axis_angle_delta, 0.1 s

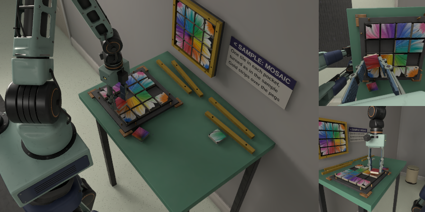R 340 166 67, -1 0 -100, 97 24 -1, 46. Base. Camera -58 -628 1035, 39 53 -75, 80 -60 0

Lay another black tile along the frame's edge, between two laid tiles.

position: 0.3 3.8 -0.3; rotation: 0.04 -0.03 -1.00 11.0; gripper: 3.7
base: 0.0 0.0 0.0
